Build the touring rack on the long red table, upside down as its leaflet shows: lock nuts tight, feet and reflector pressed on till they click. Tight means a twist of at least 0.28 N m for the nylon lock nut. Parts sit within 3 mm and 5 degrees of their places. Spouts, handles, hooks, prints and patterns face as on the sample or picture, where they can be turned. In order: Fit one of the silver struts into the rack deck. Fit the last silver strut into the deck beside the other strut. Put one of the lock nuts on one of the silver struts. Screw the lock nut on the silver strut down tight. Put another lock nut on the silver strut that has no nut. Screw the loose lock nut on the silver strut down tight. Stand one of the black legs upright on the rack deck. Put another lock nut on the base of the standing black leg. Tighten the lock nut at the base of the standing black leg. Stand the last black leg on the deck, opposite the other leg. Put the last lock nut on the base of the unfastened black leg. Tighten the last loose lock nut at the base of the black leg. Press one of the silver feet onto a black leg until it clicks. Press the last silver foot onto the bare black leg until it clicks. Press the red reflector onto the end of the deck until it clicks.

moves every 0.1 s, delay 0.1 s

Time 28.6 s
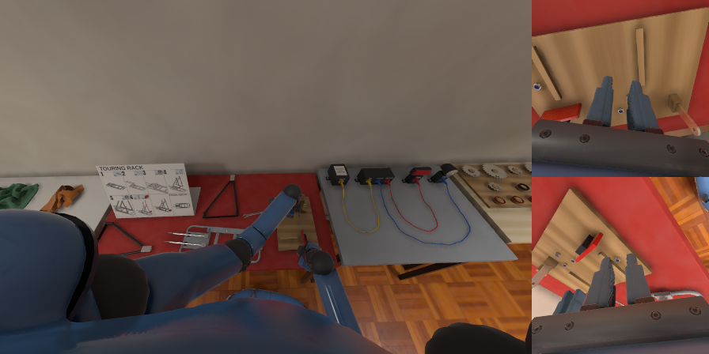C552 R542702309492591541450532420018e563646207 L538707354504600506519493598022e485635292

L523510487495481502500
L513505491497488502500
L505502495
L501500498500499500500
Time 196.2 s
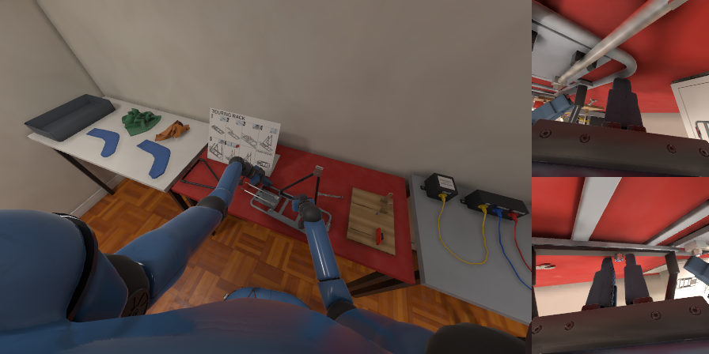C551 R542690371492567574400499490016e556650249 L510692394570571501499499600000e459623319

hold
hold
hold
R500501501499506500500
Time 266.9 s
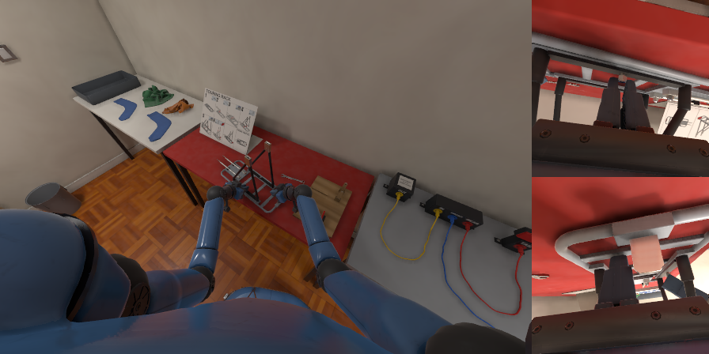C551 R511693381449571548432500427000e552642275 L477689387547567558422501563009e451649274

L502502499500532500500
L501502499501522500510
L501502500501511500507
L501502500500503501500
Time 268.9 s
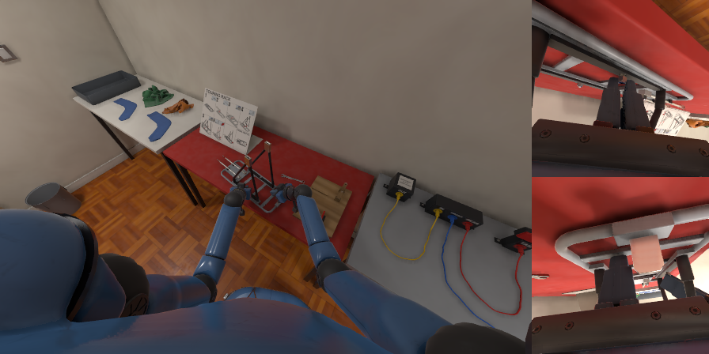C551 R511693381449571548432500427000e552642275 L476689388510566574401500512009e453650266

L502502501499530501500
L502502500500533501500
L502502500500535501500
L503502499500539501500
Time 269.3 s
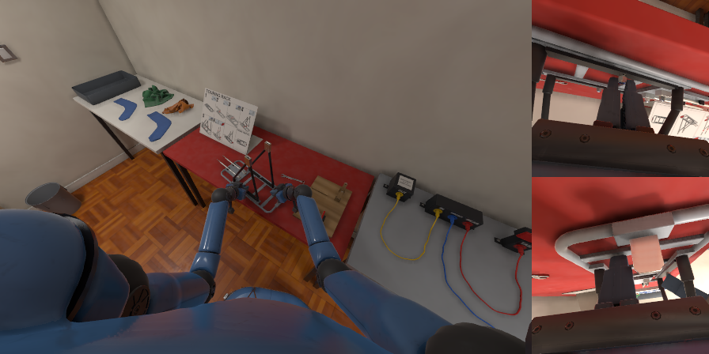C551 R511693381449571548432500427000e552642275 L477689387542567561417501556009e451649273

L502502499500540500500
L502501499500533500500
L501501499501522500500
L501501500501511500500
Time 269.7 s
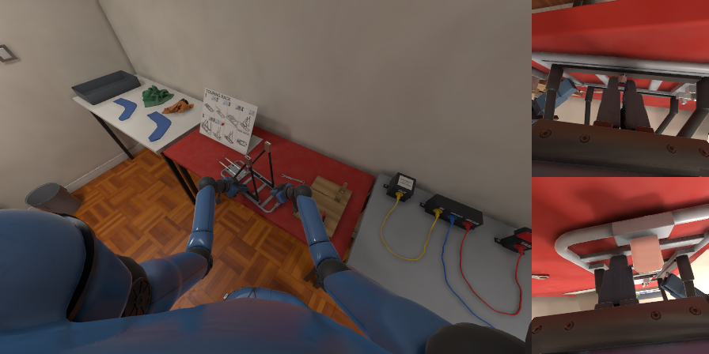C551 R511693381449571548432500427000e552642275 L478689386567567533456501590009e447644289

hold
hold
L500501501500501500510
L500501501499501500507
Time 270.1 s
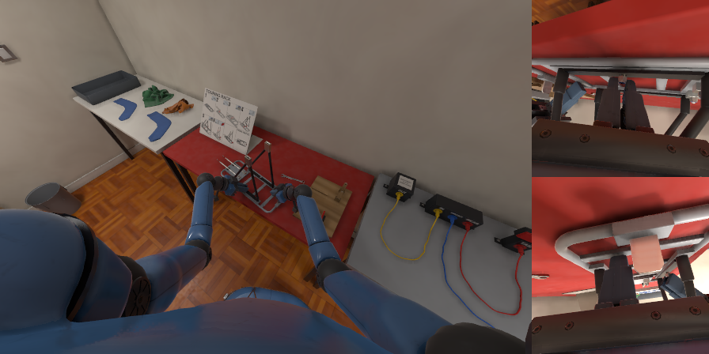C551 R511693381449571548432500427000e552642275 L477689386569566529461500592009e447643290

hold
L500500501500500500500
L500500501500496500500
L500501502500484500500
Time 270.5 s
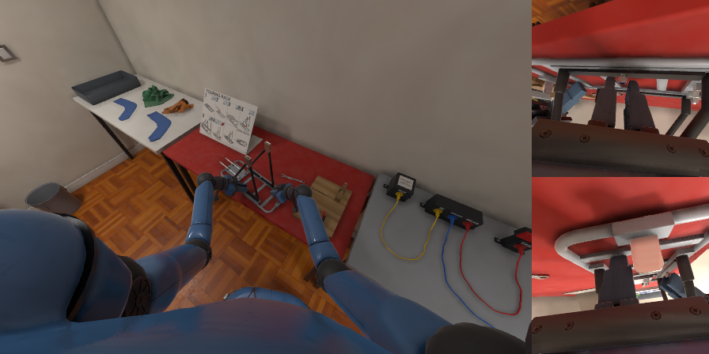C551 R511693381449571548432500427000e552642275 L477689386569566529461500592016e447644290

L499502503500473501500
L498502503500464501500
L498501503500460500500
L498501503500462499500
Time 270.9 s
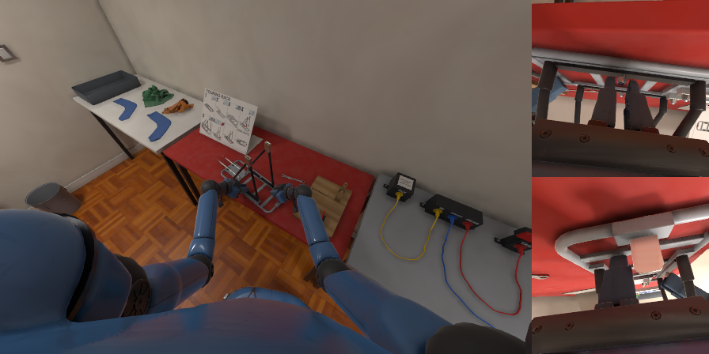C551 R511693381449571548432500427000e552642275 L477689387553567551431500572016e450648277

L497501503500465499500
L497501502500469500500
L498501502500474500484
L499501502500483500500
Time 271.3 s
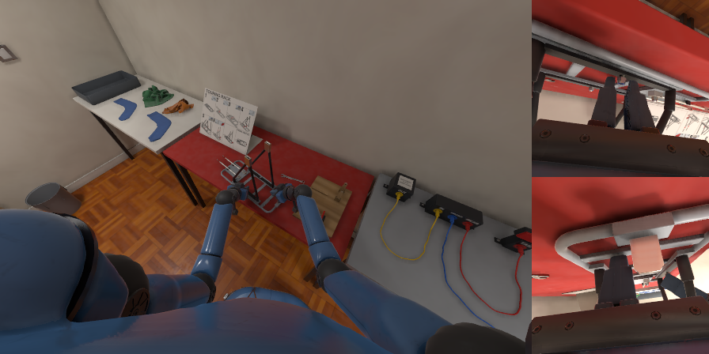C551 R511693381449571548432500427000e552642275 L476689387520567571404500527016e452650267

L499501502500493500500
L499501501
hold
hold
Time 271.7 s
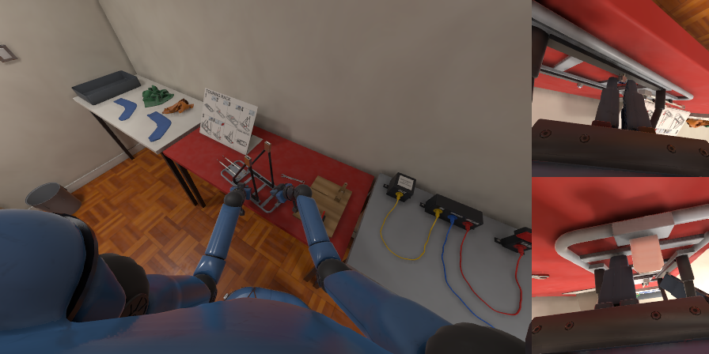C551 R511693381449571548432500427000e552642275 L476689388509567574401500513009e453650266

hold
L500502501500508500500
L501502500499520500500
L501502500499529500500
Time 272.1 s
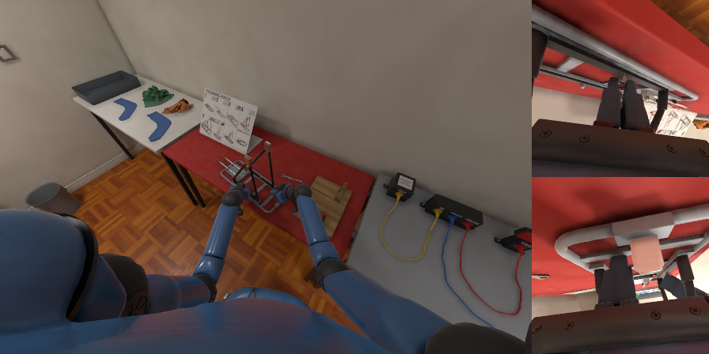C551 R511693381449571548432500427000e552642275 L476689388516566573402501521009e453650266

L501502500500533501500
L502502499500535501500
L502502499500538501500
L502502498500540501500
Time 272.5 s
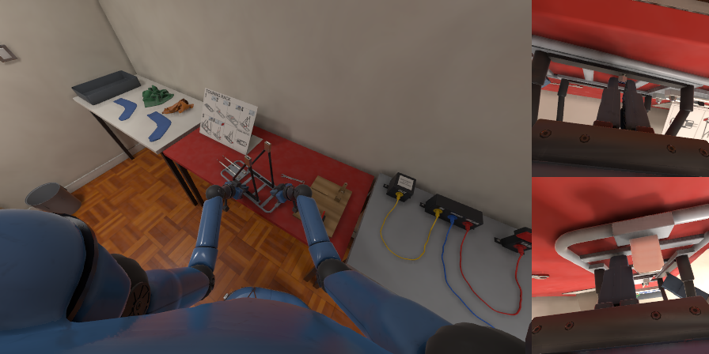C551 R511693381449571548432500427000e552642275 L477689387550566556425501566009e451649273

L501501498501534501500
L501501499501524501510
L500501500500513500507
L500501500
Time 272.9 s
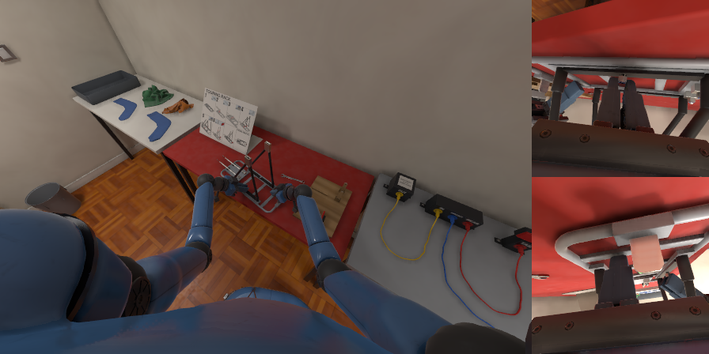C552 R511693381449571548432500427000e552642275 L478689386569566530460501592009e447644289

L500500501
L500500501500497501500
L500501503500486501500
L499502504500474500500
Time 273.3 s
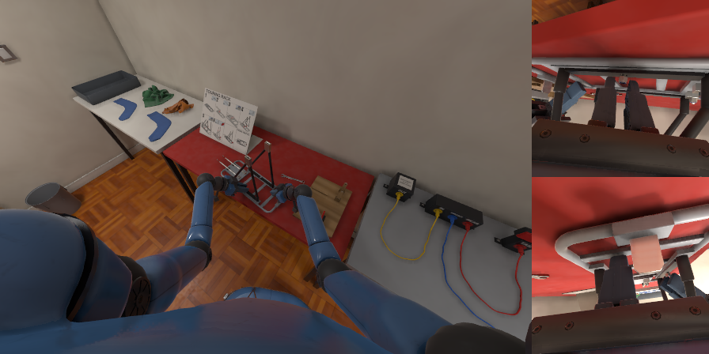C551 R511693381449571548432500427000e552642275 L477689386566567535453500588016e447645287

L498502503500464500500
L498501503500460500500
L498501503500462500500
L498501503500465500500
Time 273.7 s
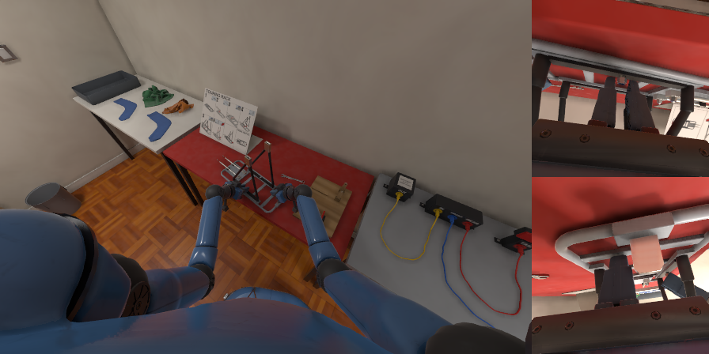C551 R511693381449571548432500427000e552642275 L477690387542567561417500556016e451649274

L498501502500469500500
L498501502500474500500
L498500502500482500484
L498500501500491499500
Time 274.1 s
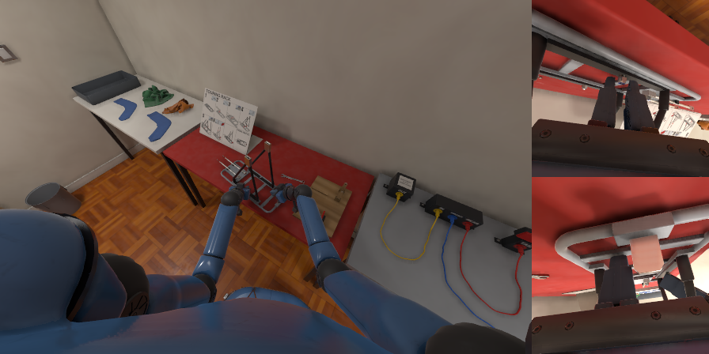C551 R511693381449571548432500427000e552642275 L476689388512567573401500517016e453650266

L499501501
L499502501500500500500
hold
hold
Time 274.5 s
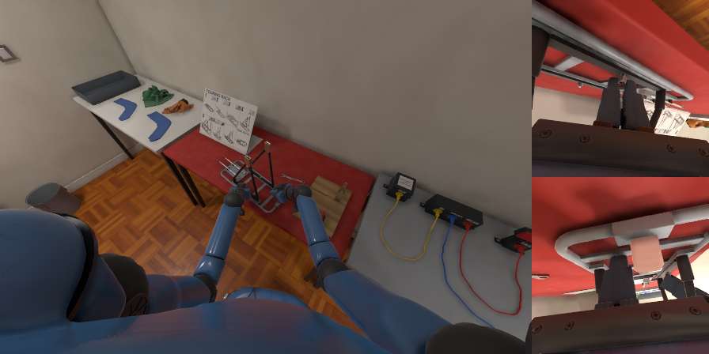C551 R511693381449571548432500427000e552642275 L476689387510566574401501513009e453650266

L500502502499507500500
L501502501499519501500
L501503501500528501500
L502503501500533500500
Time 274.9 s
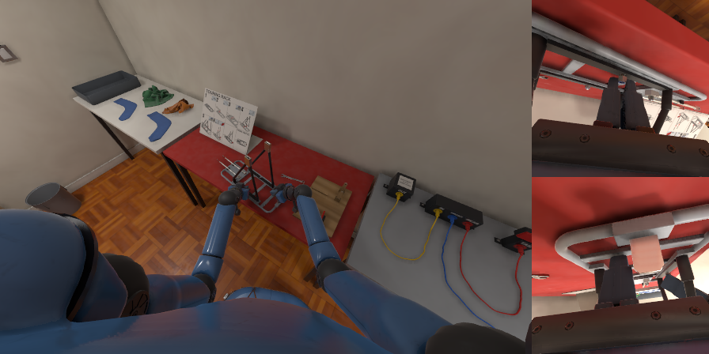C551 R511693381449571548432500427000e552642275 L476689387523567571405501531009e453650267

L502503500500535501500
L502503500500538501500
L502502499500540501500
L502502499501534501500
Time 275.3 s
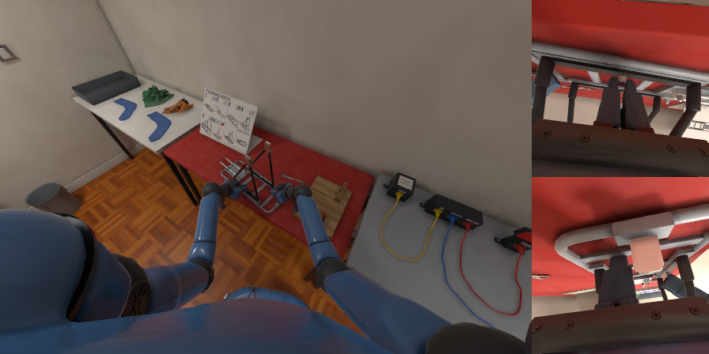C551 R511693381449571548432500427000e552642275 L477689387557567548435501576009e450648277

L501501499501525500500
L501501500500514500500
hold
hold
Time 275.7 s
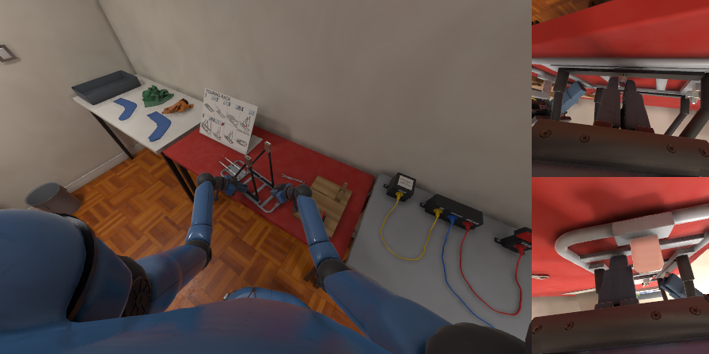C551 R511693381449571548432500427000e552642275 L477689386569566529461501592009e446643291

hold
hold
L500501501500500500510
L500501501500500500507
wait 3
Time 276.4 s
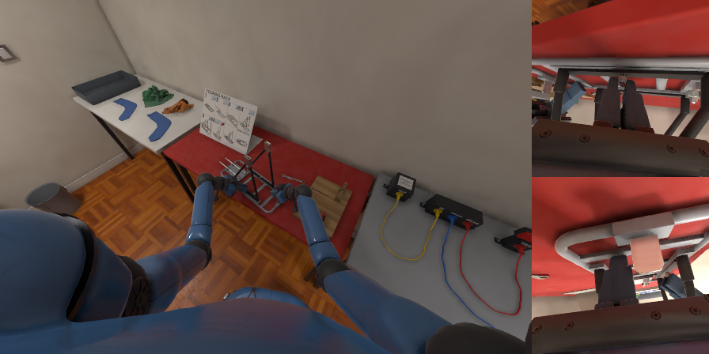C551 R511693381449571548432500427000e552642275 L477689386569566529461500592009e447643290

L500501501
L500501502500494500500
L499501502500481500500
L499502502499470500500
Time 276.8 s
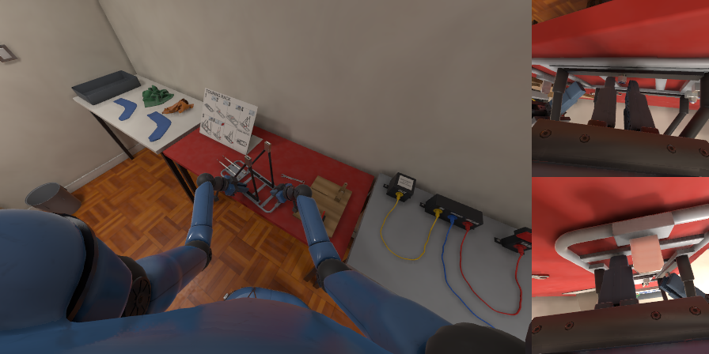C551 R511693381449571548432500427000e552642275 L477689386566566534454500589016e448645285

L498502503499462500500
L498501503500460500500
L498501503500463500500
L497501503500466500500
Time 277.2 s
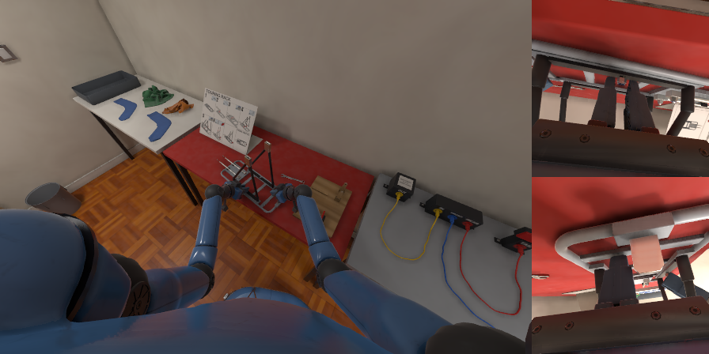C551 R511693381449571548432500427000e552642275 L477690387543567561418500557016e451649272

L498501502500471500500
L498500502500477500484
L498501502500486500500
hold
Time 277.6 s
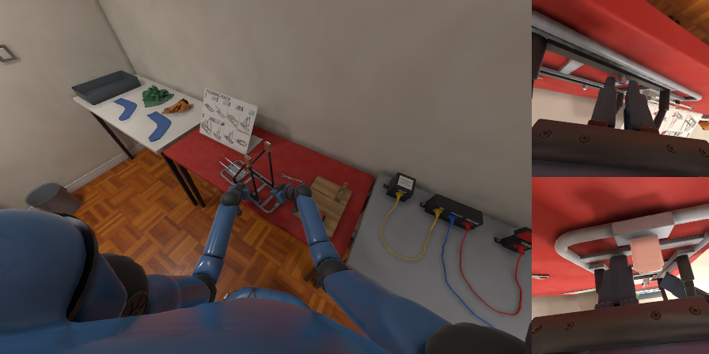C551 R511693381449571548432500427000e552642275 L476689387513567573402500517016e453650266

L499501501500499500500
L499502501500501500500
L500502501500511500500
L501502501499523500500
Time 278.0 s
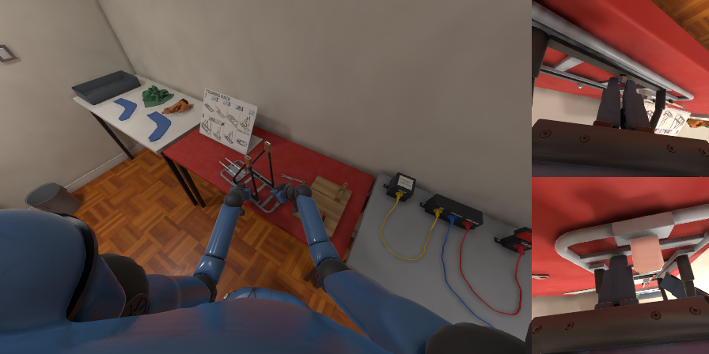C551 R511693381448571548432500427000e552642275 L476689387512566574401500515009e453650266

L501502500499531500500
L501502500500534501500
L502502499500536501500
L502502499500540501500
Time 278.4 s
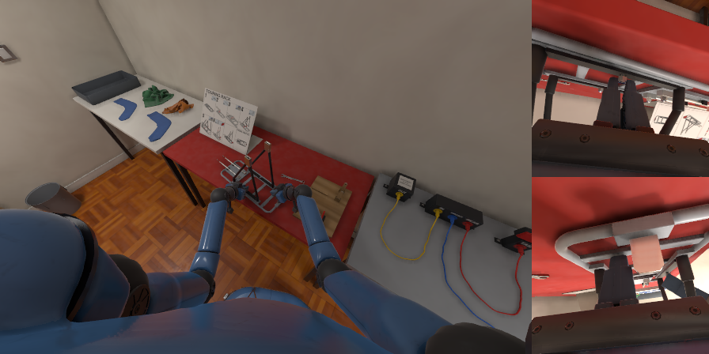C551 R511693381449571548432500427000e552642275 L477689387540567563415501553009e451649271

L501502499500539501500
L501501499500531500500
L500501499501520500510
L500501500501509500507
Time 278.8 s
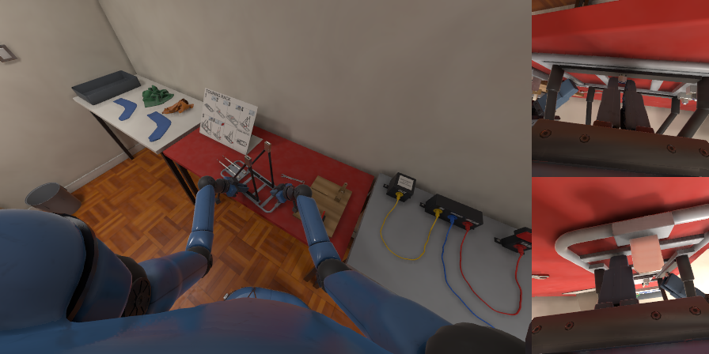C551 R511693381449571548432500427000e552642275 L477689386567566534454501589009e447644287

L500501500500503501500
hold
hold
hold
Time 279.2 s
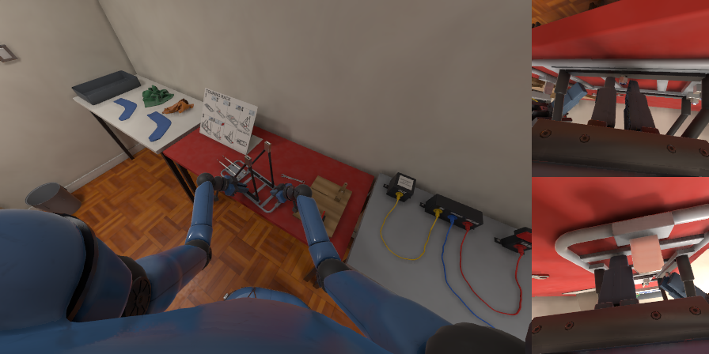C551 R511693381449571548432500427000e552642275 L477689386569567529461500592016e447643290

L500501502500494500500
L499501503500482500500
L499502503500471500500
L499502503500462500500
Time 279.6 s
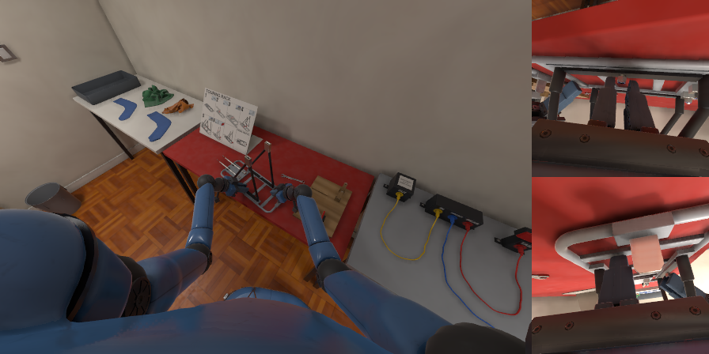C551 R511693381449571548432500427000e552642275 L477689386562567541445500584016e449647281

L498501503500460500500
L497500503500463500500
L497501503500466499500
L498501502500471499500
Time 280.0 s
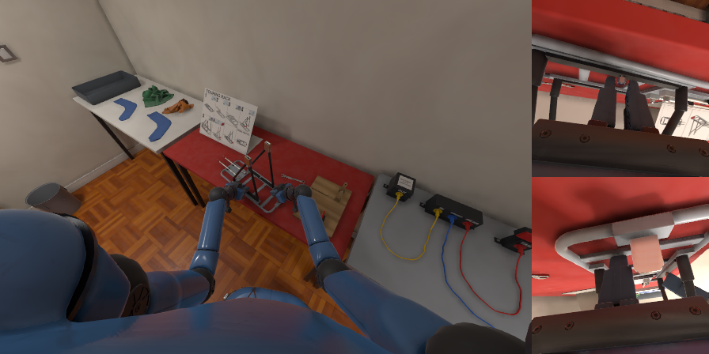C551 R511693381449571548432500427000e552642275 L476689387531567568409500541016e452650268

L498501502500476500484
L498501501500484500500
L499501501
hold
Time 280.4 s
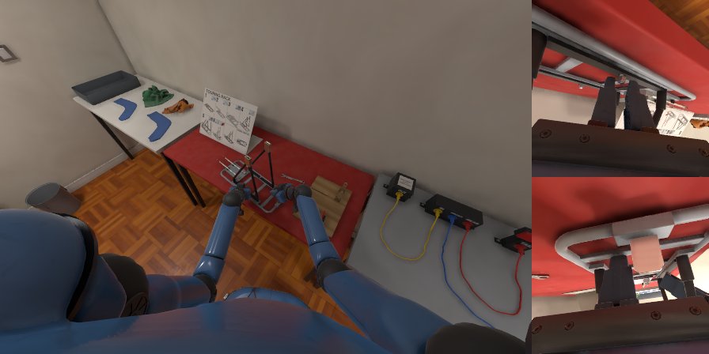C551 R511693381449571548432500427000e552642275 L476689387510566574401500513016e453650266

hold
hold
L499501502500501500500
L500502502500510500500
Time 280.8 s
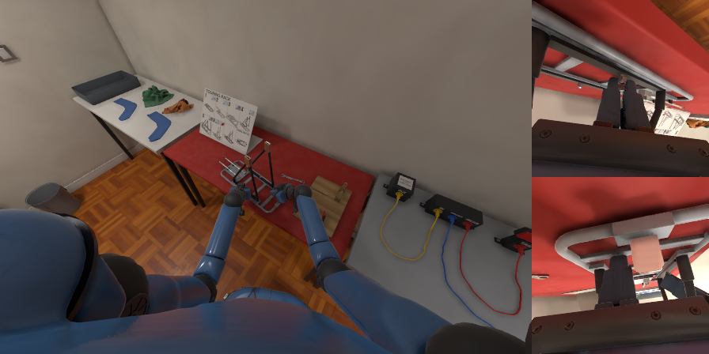C551 R511693381448571548432500427000e552642275 L476689387510567574401501513009e453650266

L501502501499522500500
L501502501500530501500
L501502500500534501500
L502502500500536501500
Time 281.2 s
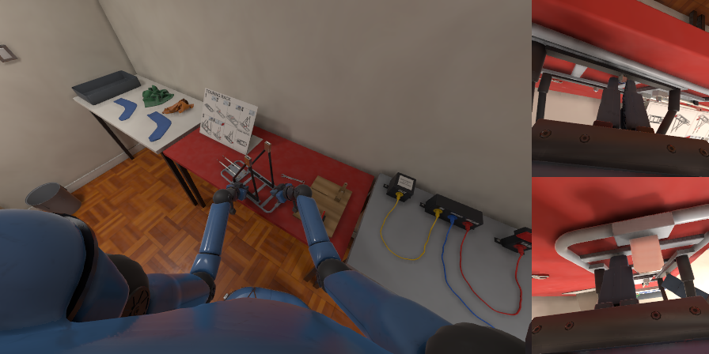C551 R511693381449571548432500427000e552642275 L476689387534567566411501545009e452650268

L502502500500540501500
L502502499501539501500
L501501499501532500500
L501501499501522500510
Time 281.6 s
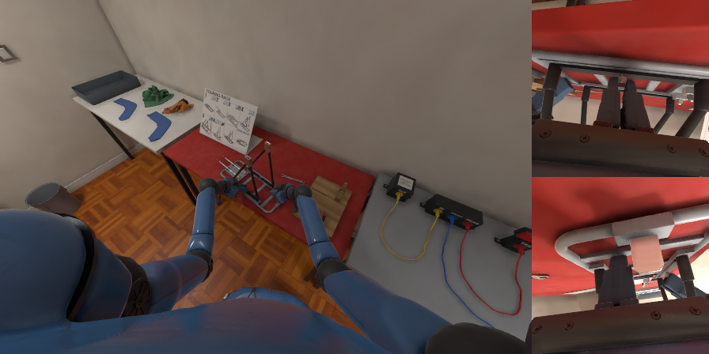C551 R511693381449571548432500427000e552642275 L477689386564566538448501586009e448646283

L500501500501510501507
L500501500500503501500
hold
L500500502
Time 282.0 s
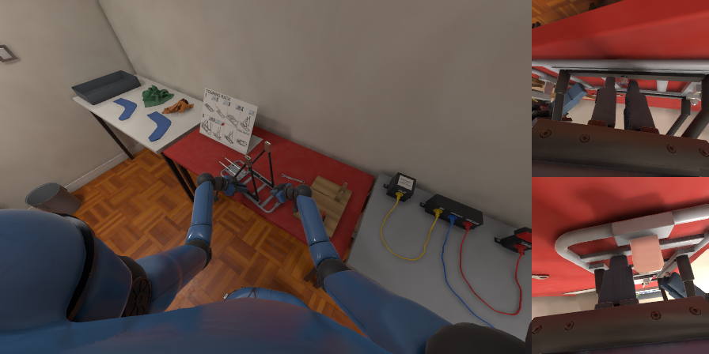C551 R511693381449571548432500427000e552642275 L477689386569567529461500592016e446643291

hold
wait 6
L500502502
hold
L500502502
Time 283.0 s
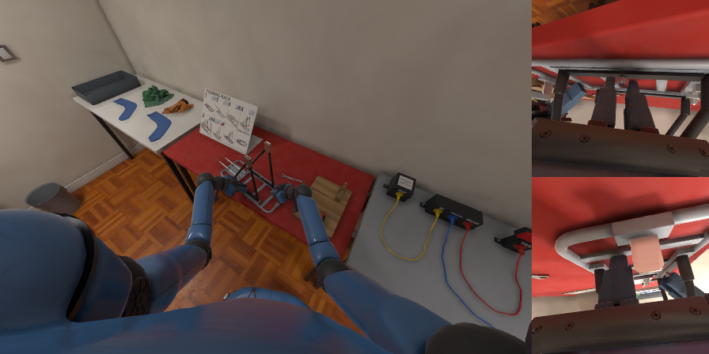C551 R511693381449571548432500427000e552642275 L477690386569567529461500592016e447643291

hold
hold
L501500503500487500500
L501501504500473500500
L500502502500464501500
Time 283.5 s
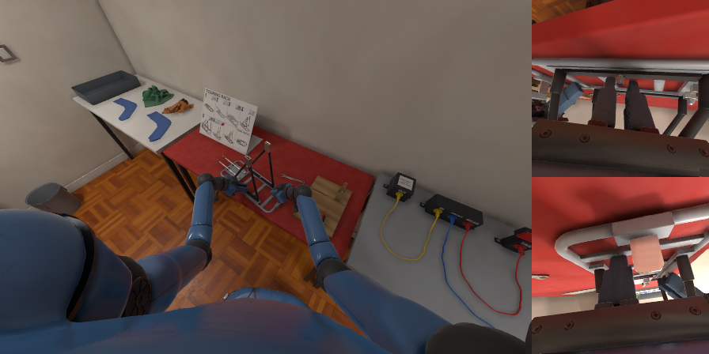C552 R511693381449571548432500427000e552642275 L477690387566567534454500589016e447644288

L498501503500460501500
L497500503500462500500
L497501503500465499500
L498501502500468499500
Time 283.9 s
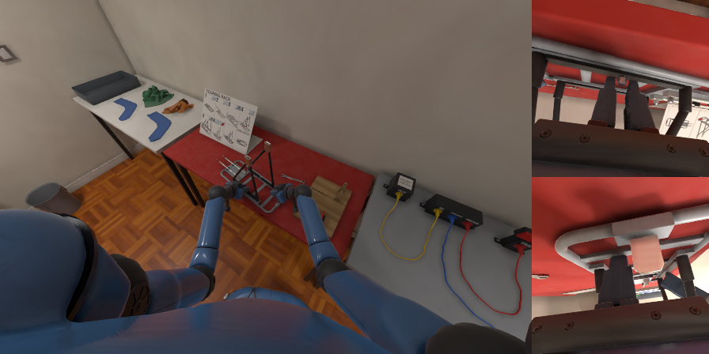C551 R511693382449571548432500427000e552642275 L477690388538568563414500551016e451649271

L498501502500473500500
L498501502501481500484
hold
L499501501499498500500
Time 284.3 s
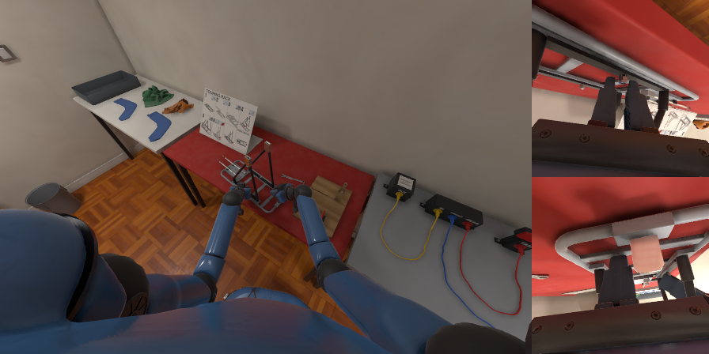C551 R511693381448571548432500427000e552642275 L476690388510566574401500513016e453650267

L499501501499499500500
hold
hold
L500501501500506500500
